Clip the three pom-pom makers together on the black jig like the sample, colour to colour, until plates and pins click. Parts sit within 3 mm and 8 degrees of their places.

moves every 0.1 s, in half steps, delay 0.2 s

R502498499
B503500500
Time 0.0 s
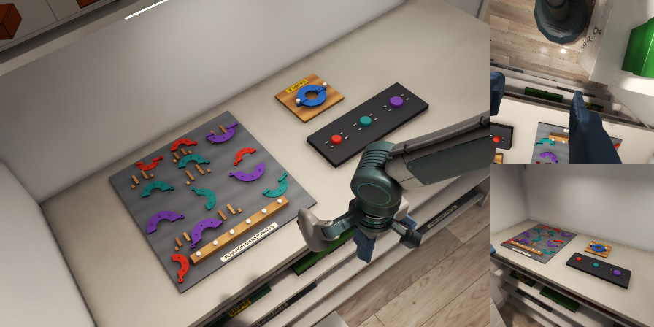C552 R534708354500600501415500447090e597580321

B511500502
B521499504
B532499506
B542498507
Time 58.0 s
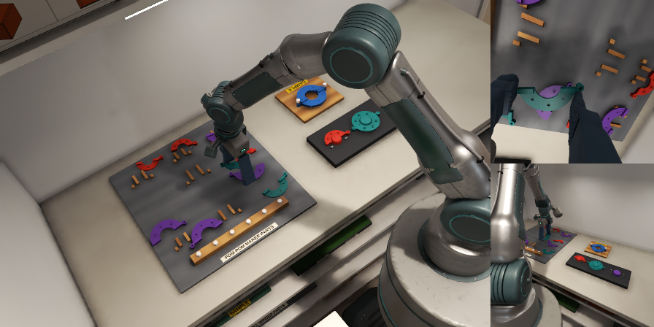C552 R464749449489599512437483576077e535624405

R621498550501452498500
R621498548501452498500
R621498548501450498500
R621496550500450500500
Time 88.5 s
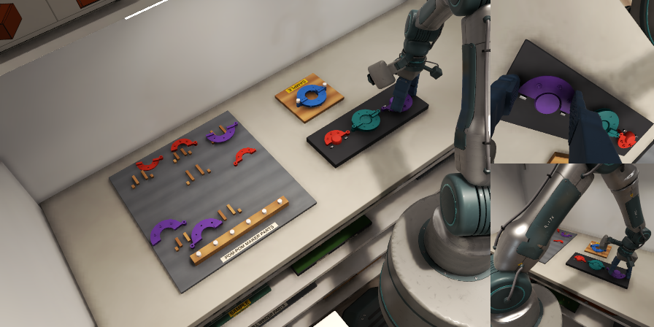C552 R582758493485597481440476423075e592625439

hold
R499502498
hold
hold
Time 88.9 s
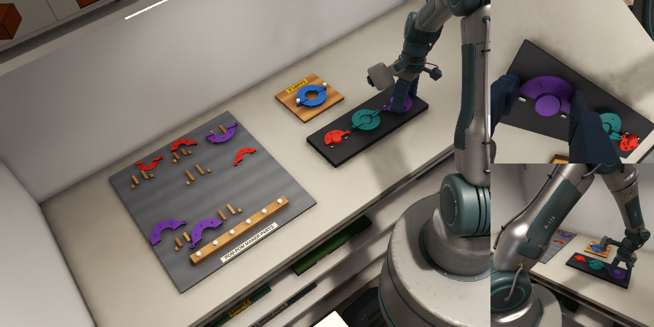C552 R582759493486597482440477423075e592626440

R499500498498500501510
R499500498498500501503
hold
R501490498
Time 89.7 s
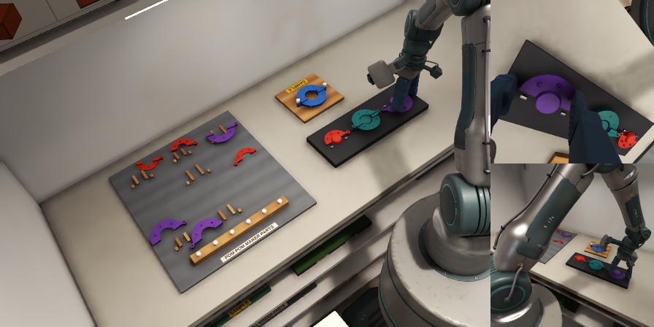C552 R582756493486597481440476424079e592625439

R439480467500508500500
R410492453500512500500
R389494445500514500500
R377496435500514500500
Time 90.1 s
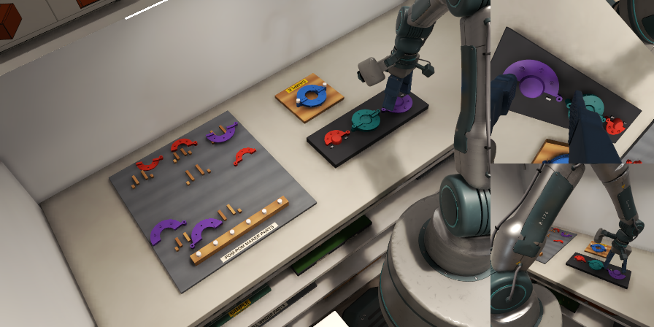C552 R573751488485597482436477426079e588621434

R372496433500516500500
R368498432499518502500
R367498434501518502500
R370498433501516502500
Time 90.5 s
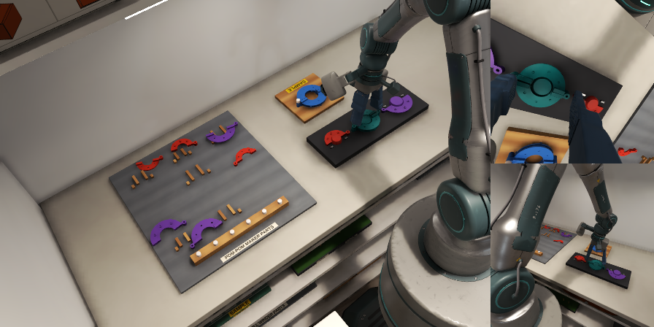C552 R547751475484598484428478434079e577617426

R368496432499516502500
R368496432499518502500
R367498434499518502500
R369498435499516502500
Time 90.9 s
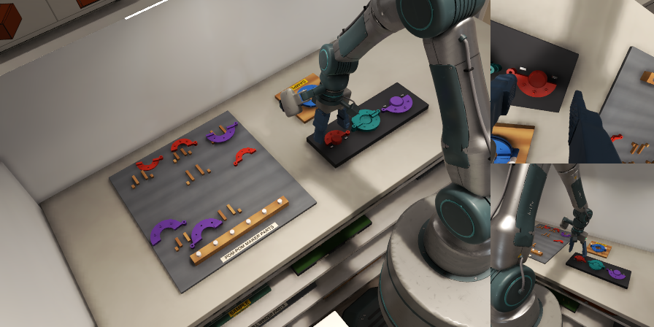C552 R519751461483598487421478443079e565615418

R369498435499516502500
R367498434499516502500
R367498434501518502497
R367496434501518502500
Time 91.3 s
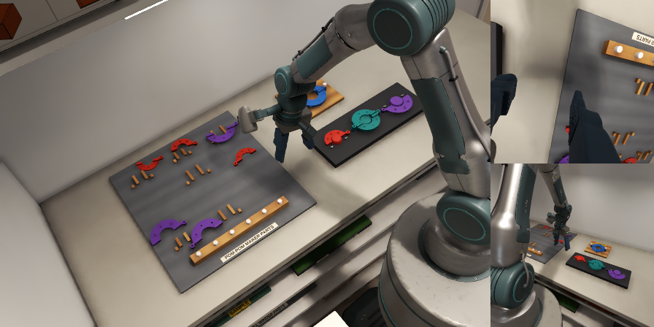C552 R492751447482598489414479453079e553617412

R369496435499516502500
R369498435499516502500
R369498436499516502500
R367498434499516502500
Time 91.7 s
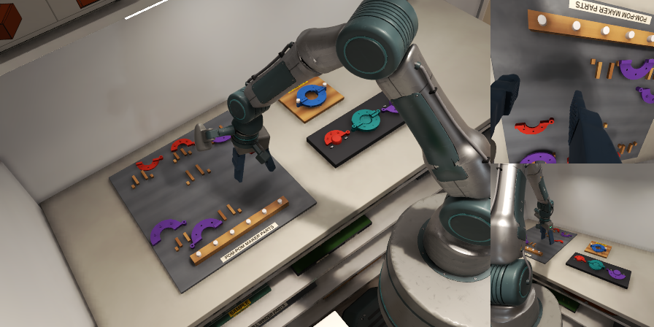C552 R464751433481598492409479464076e539622405

R369496435499516502500
R370498437499516502500
R376498441499516502500
R392498448501514502500
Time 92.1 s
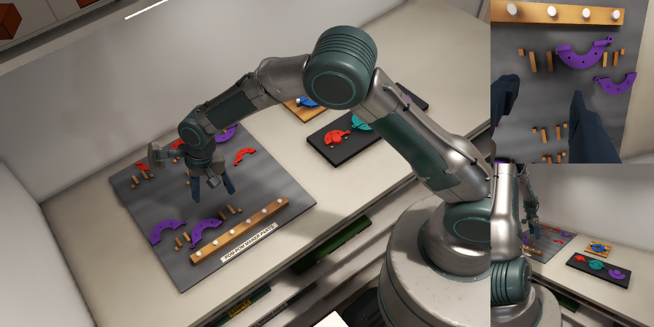C552 R437751420481598495405480475076e525631398

R412500458501512502500
R442508470499508504500
R467518484499504504500
R487518494
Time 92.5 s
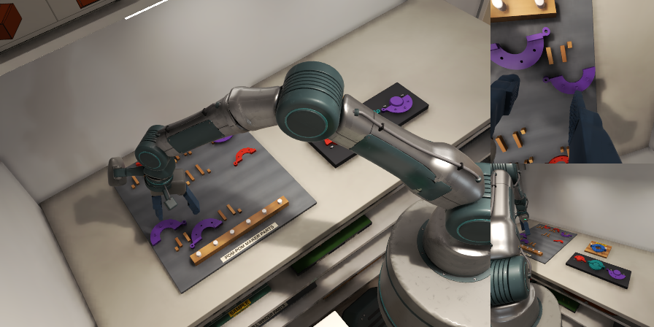C552 R416751409480598497403480484076e512643392

R496516499
hold
hold
hold
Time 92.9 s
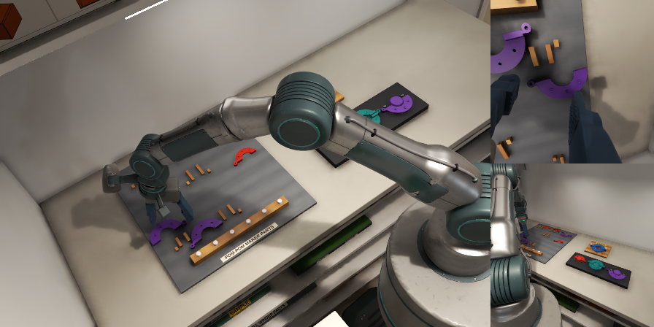C552 R412756408479598497403479485076e509648391

hold
R502498501
hold
R502500501
R499504504500502500500
R498510506
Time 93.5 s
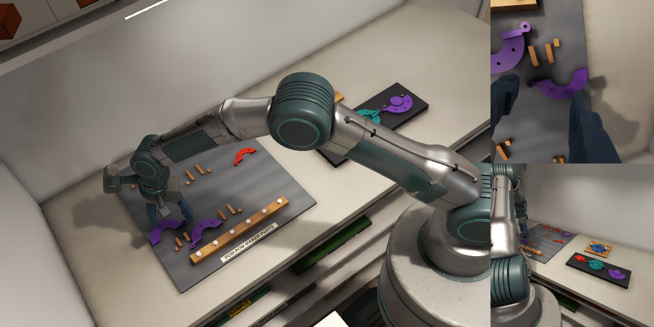C552 R412756408479598497403479485076e508648392

R498512506
R499510502
R502512501
R504512501
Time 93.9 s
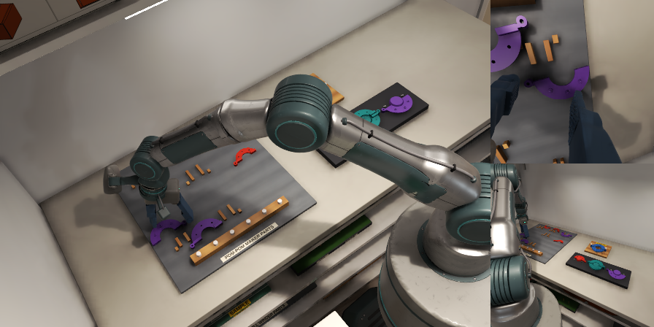C552 R412758409479598497403479486076e507650392

R504510501
R504506499500502500500
R504502499
R504502499
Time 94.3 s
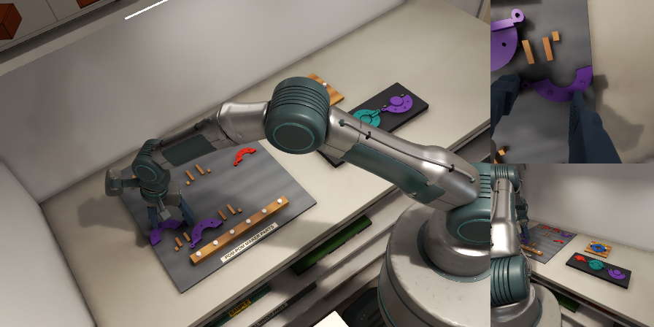C552 R412761409479598497403479486076e506651393

R504502499500500500492
hold
hold
R502502499500500500496
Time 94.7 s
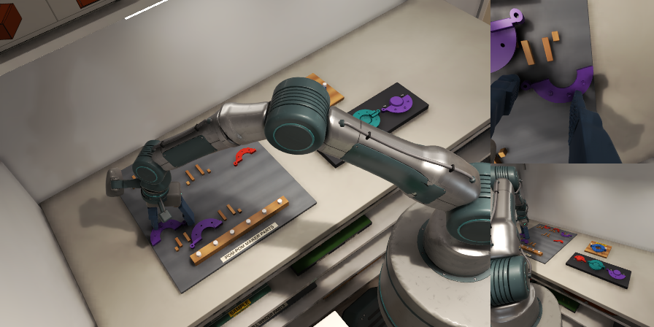C552 R412762409479598497403479487073e506651393

hold
hold
R502490499
R504478499
R508460502
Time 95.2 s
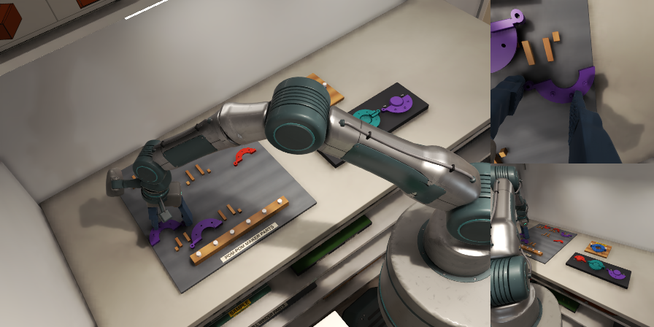C552 R412762409479598497403479487070e506651393

R513450506
R528448517
R550458529
R575472543
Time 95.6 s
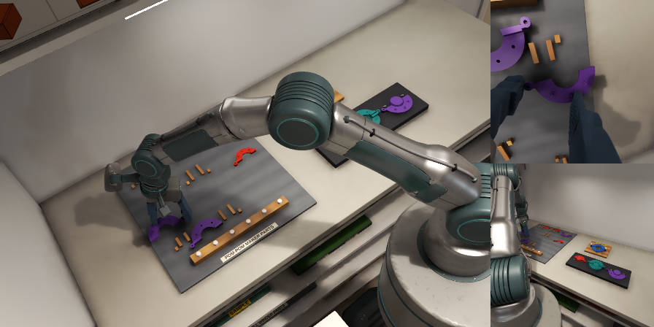C552 R413755410479598497403479487070e509647392

R596486555501502498500
R612494566
R621496571501502498500
R624498574
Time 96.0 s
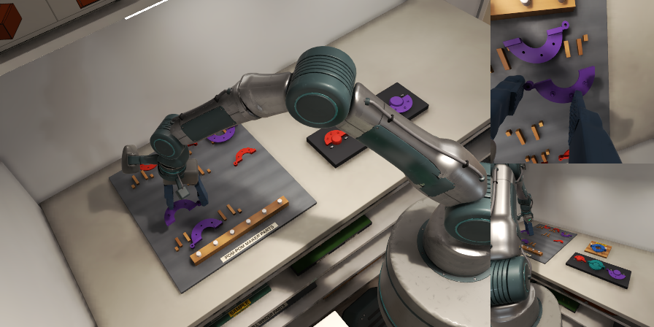C552 R427750418479598497403478487070e518636396

R626498574501502498500
R624496574501504498500
R624496574
R625496572501502498500
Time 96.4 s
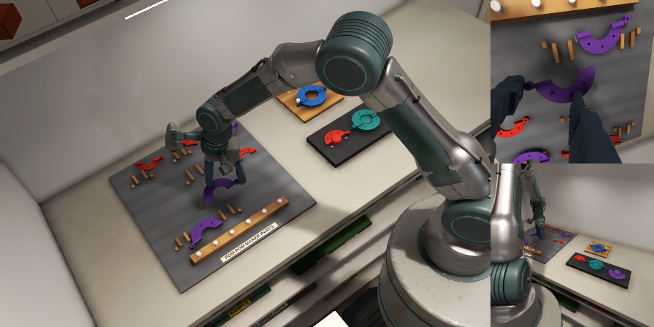C552 R452750434479598497403478488070e532626403

R624498574
R624498574501502498500
R624498576
R624496576501502498500
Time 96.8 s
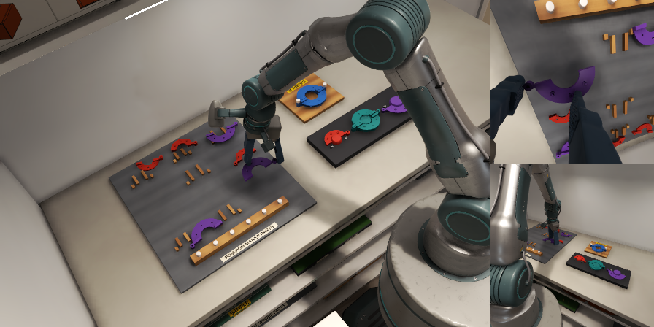C552 R478749449479598498403478490070e546620409

R624498574501502498500
R624498574
R624498574501502498500
R624498576501504498500
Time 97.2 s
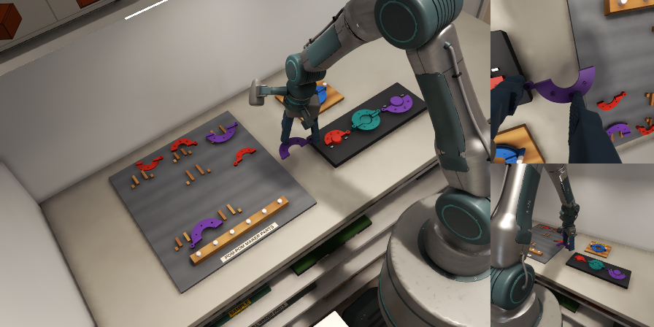C552 R503749465479598498403478491070e558617416

R622498575
R622498575
R624500574501502498500
R624500576
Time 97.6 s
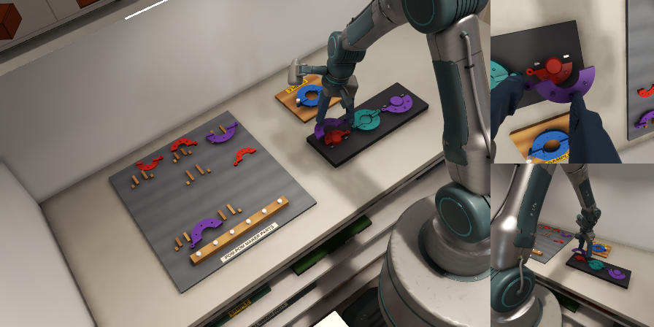C552 R529749480478598498403478493070e570617422

R622498575502502499500
R618498572502502499500
R611498568
R595500559501502498500
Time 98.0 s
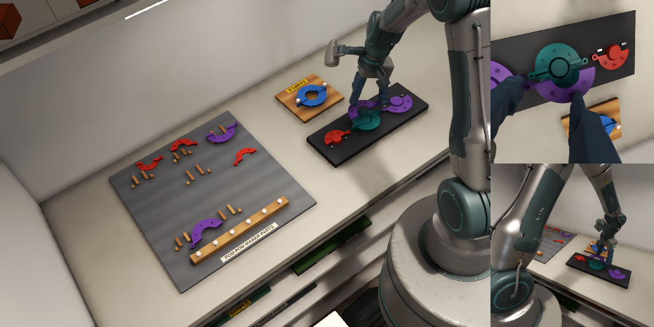C552 R555750496478598498403478494070e581619431

R574502547
R548510529
R527518516
R511520505
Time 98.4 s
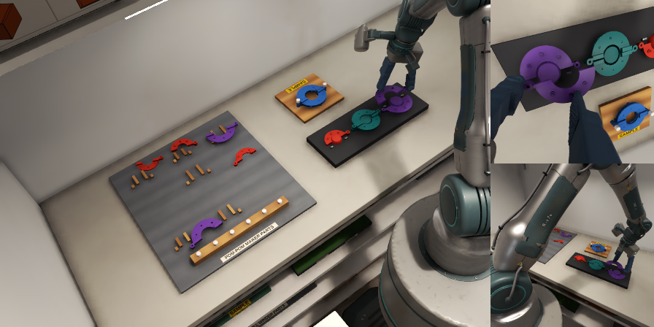C552 R575750508478598499403478495070e590624438

R502516501
R499508498
hold
hold
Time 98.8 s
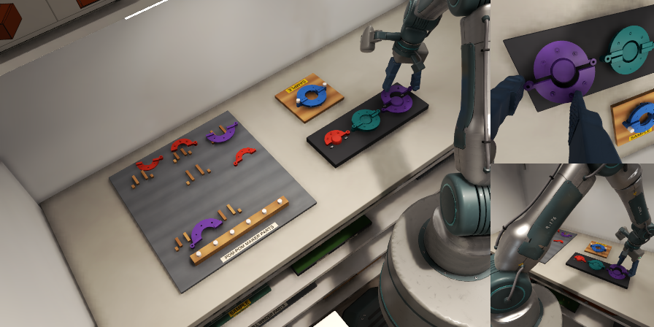C552 R579754511479598499402479495070e592627441

R501488498
R501480498
R501476498
R499480498
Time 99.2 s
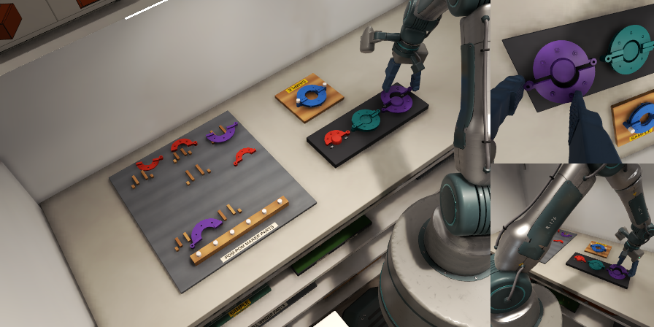C552 R579753511479598499402479495070e592627441

R495488503500502500500
R490494507
R489504509
R492510506
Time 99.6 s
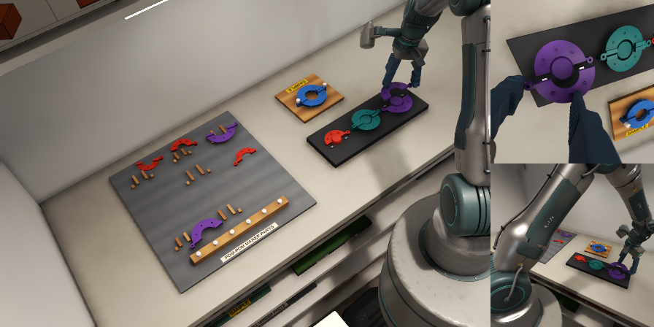C552 R578751511479598499402479496070e592625439

R497512503
R498510499
hold
R499500496
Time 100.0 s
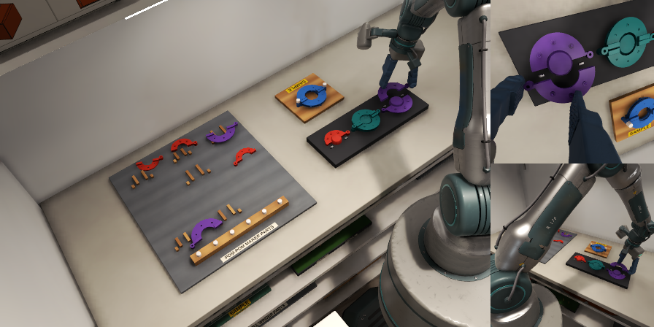C552 R577753513479598499402479496070e591627442

hold
hold
R504500493
R510502488
R510502488
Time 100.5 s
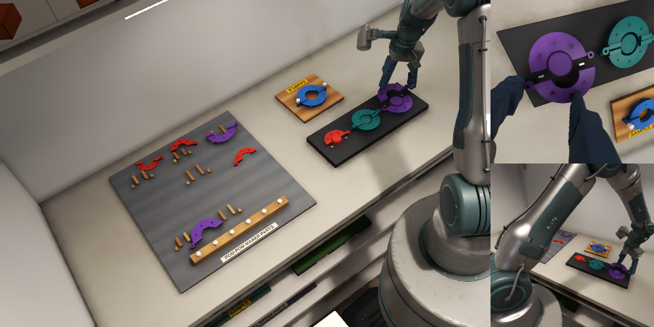C552 R577754513479598499402479496070e591627442

R504502493
R502504494500498500500
R502504494
R504504493
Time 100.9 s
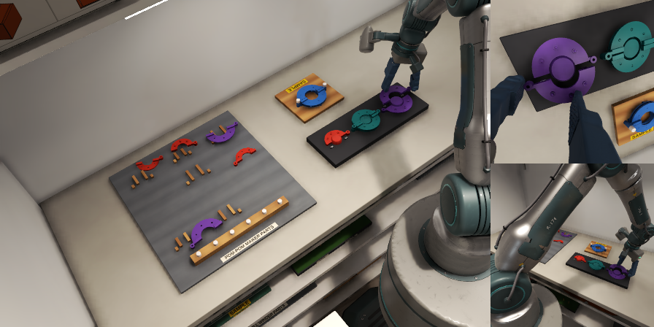C552 R578755512479598499402479496070e592627442

R504504493
R502504494
R499504498
R499504496
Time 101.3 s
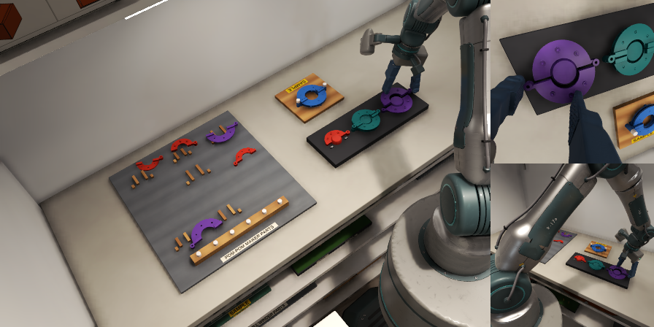C552 R579756511479598499402479495070e592628442

R501504496
R501504496
R501504498
R501504498
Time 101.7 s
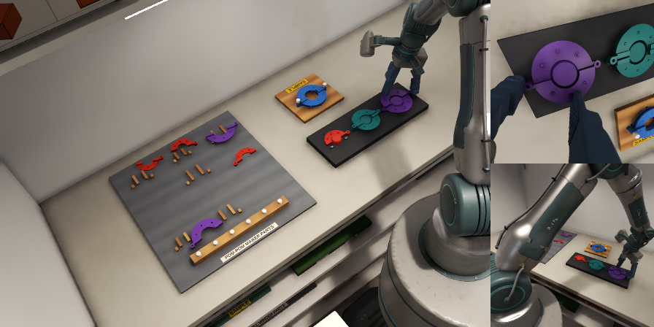C552 R579758510479598499402479495070e592628443

R501504498
R501504496
R501500496500498500500
hold
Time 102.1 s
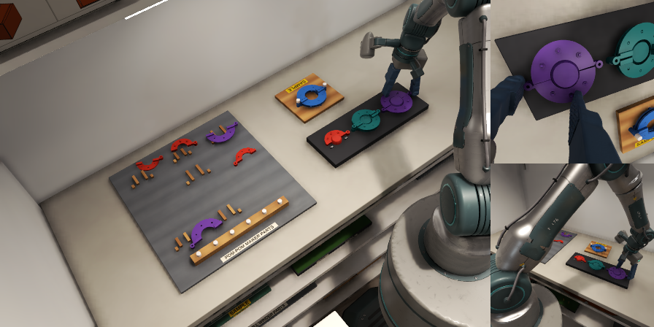C552 R579759510479598499402479496070e592629443

hold
R501500496500498500510
R501500496500498500503
R501498496
R501488498
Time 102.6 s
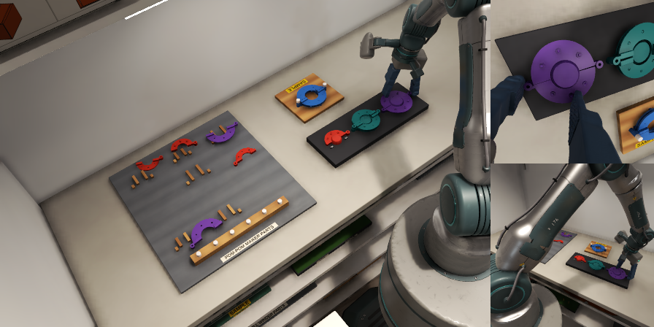C552 R579759510479598499402479495070e592629443

R499476498
R491460495500492500500
R476456491500482500500
R446462486499460502500
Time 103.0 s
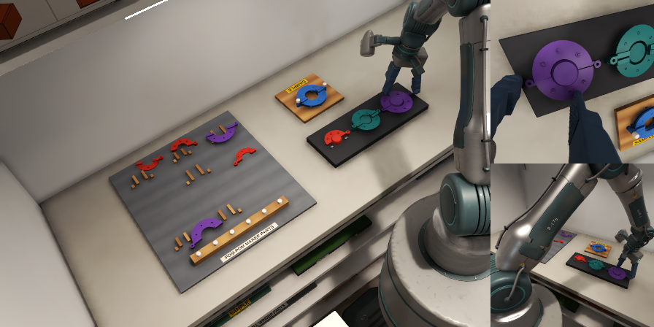C552 R579756510479598499402479494073e592628442

R417476478499440502500
R393490475499420502500
R379496471499410504500
R374498469497406503500
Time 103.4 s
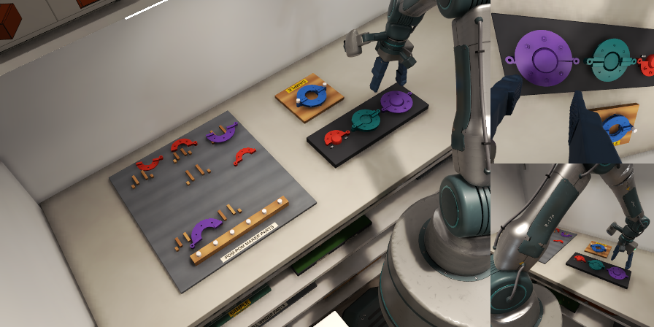C552 R566750507480598492410478462073e587626440

R374496467497404503496
R376496468497404503500
R375496470497404503485
R377498470497404503500
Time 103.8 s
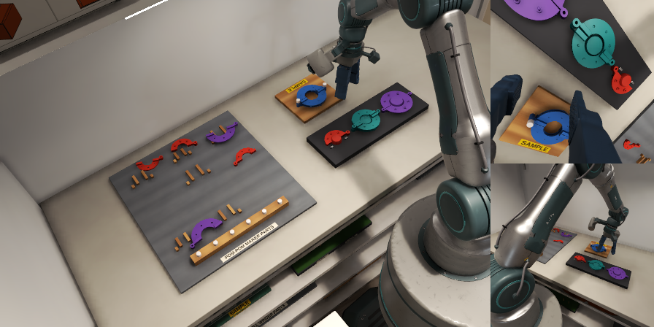C552 R539750501490597479455476414073e572630442

R377500472498404501487
R377498472498406501500
R376498474498406501489
R378498475498404499500
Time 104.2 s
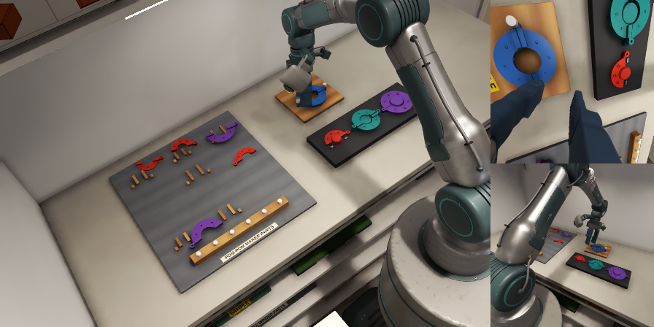C552 R513750496507597475522474406045e554638442

R378498477498404499496
R376498476498404499500
R378500477498404499500
R377500479501404498500
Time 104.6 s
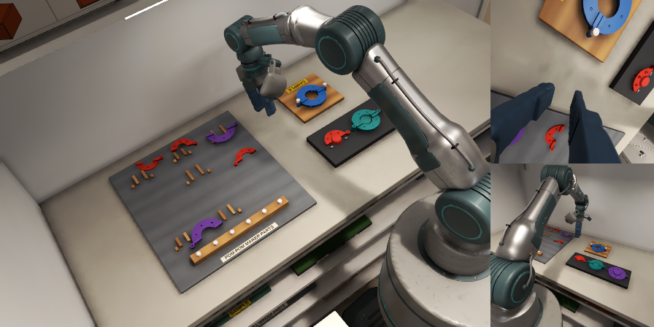C552 R487750491523596483577472443029e534649438

R377500479501406498500
R385500481500414500500
R401502483500424500500
R432510490502446501500
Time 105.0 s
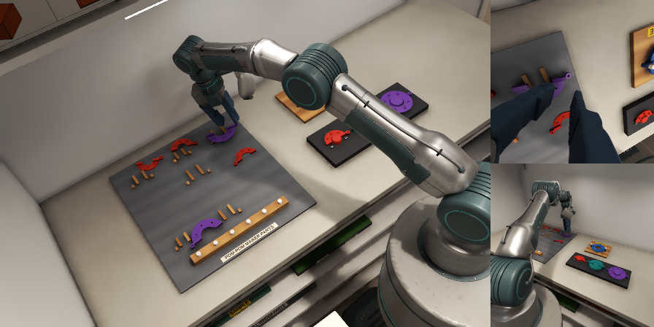C552 R461750486531595501595469505029e517664431

R460518495502466501500
R485520500
R498518499499496502500
hold
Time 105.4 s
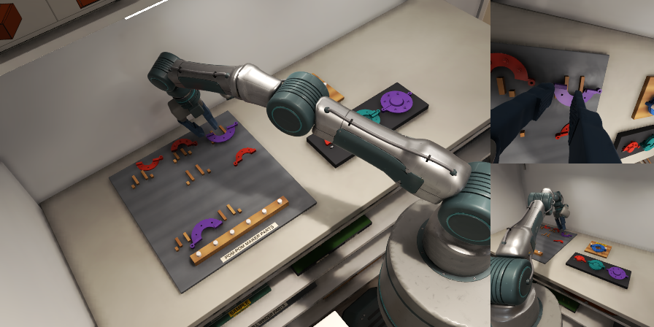C552 R447753484529595512587468538029e508678426

hold
hold
hold
hold
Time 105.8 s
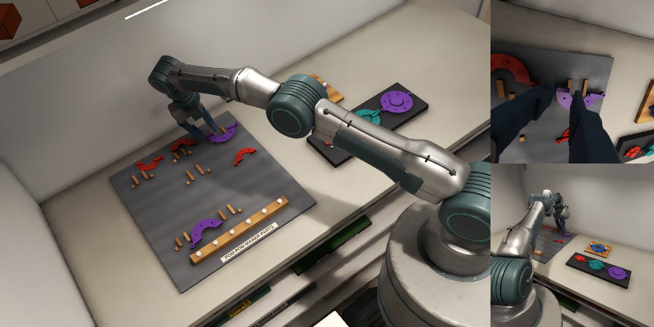C552 R446755484529595512587469538029e508680426

hold
R507498498
R511498499
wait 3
R509508498
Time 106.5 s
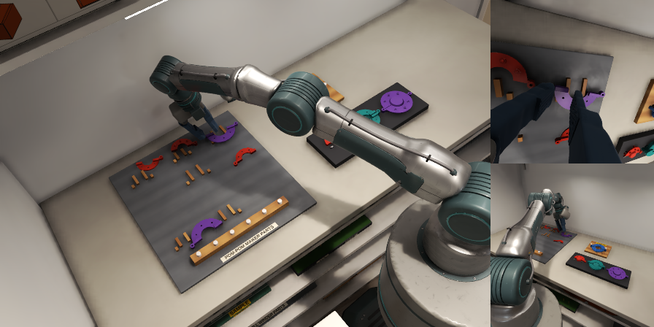C552 R447755485529595512587469538029e508678426

R513518498
R511520499
R505516497
R502512499
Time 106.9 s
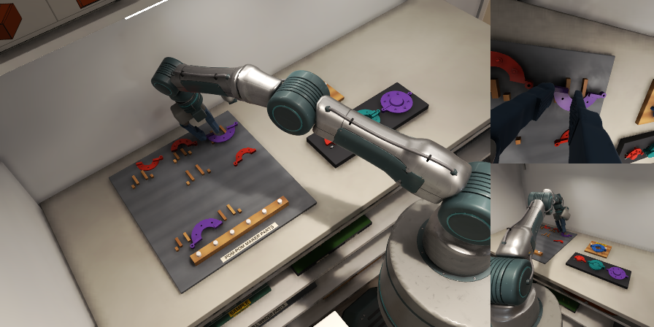C552 R448757485529595512587469538029e509677426

R503506497502500501495
R502502499
R501502496
hold
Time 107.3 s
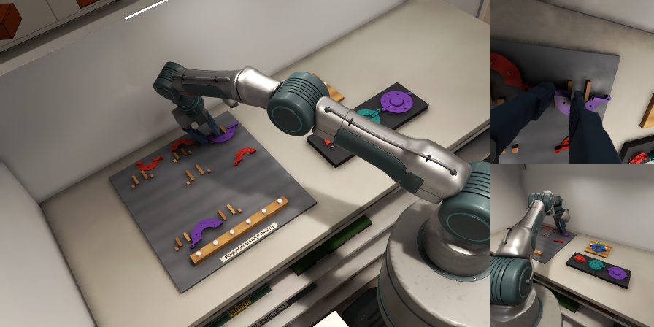C552 R448760485529595513587469538029e508678426

hold
R502500499500500500494
hold
hold
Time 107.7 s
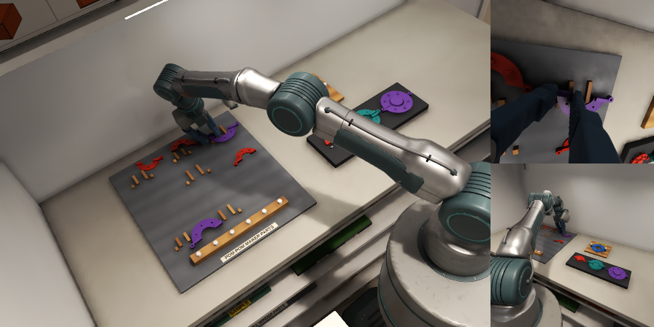C552 R448761484529595513587469538024e508678426

hold
R504500499499500502495
hold
hold
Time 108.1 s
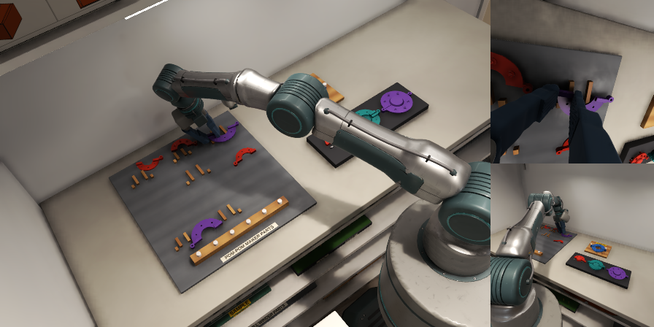C552 R448761484529595513587468538022e508679426

R504488499
R504474499
R512456501500504500500
R525448501500512500500
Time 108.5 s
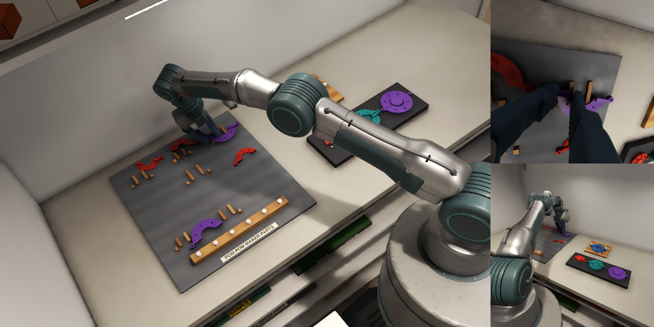C552 R448760484529595513587469538022e508678426

R553450505500528500500
R583456510500546500500
R613472514498562499500
R631486515498574499500
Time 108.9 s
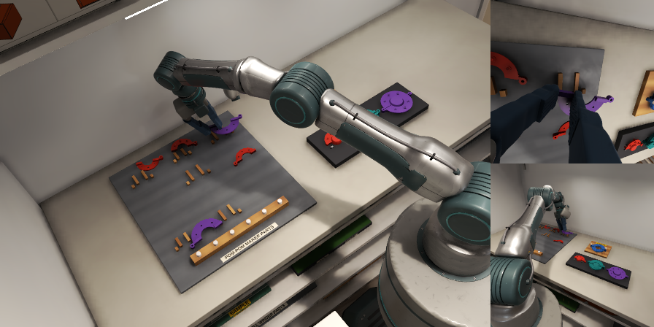C552 R453751485530595510590469529022e511670426

R639494516498580499500
R639494516499582498500
R639496518499582498500
R638498520498582499500
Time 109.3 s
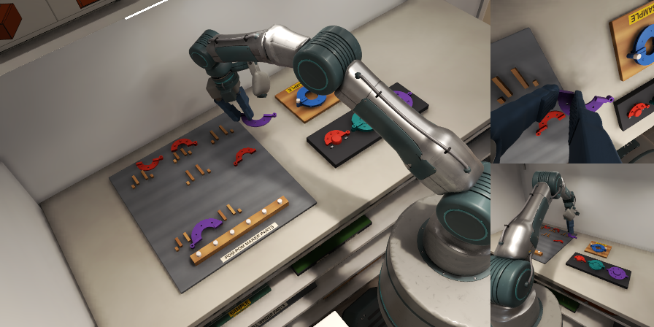C552 R478748488530595495593469481022e525653432

R638496520498582499500
R638496520501580498500
R636496521501580498500
R634496520500580500500
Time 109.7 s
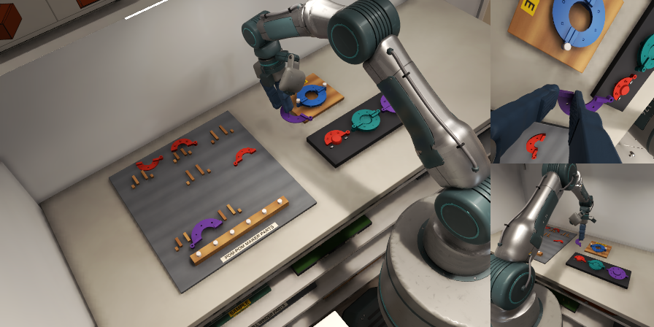C552 R507748493522595478566469432022e543642439

R634496520498580499500
R634496520499580498500
R633498522501580498500
R633498522501580498500
